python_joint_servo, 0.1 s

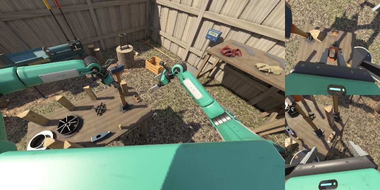R joints 37 30 -34 101 -113 78 -29, 627 -114 266, 23 60 -76, 94 -35 0, 110. L joints 88 49 -99 109 -96 56 1, 594 160 297, 22 -35 -91, -86 -50 -1, 28. Torso joints 721. Base. Camera 130 -3 783, 60 -2 -80, -4 -100 0
right.servo_j([0.649, 0.526, -0.592, 1.756, -1.977, 1.370, -0.504])
right.gripper.move(0.110)
left.servo_j([1.541, 0.860, -1.726, 1.907, -1.674, 0.979, 0.017])
left.gripper.move(0.028)
torso.move(0.721)
base.move(0.000, 0.000, 0.000)

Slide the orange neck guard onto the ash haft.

left.servo_j([1.568, 0.843, -1.733, 1.949, -1.681, 0.991, 0.081])
left.gripper.move(0.000)
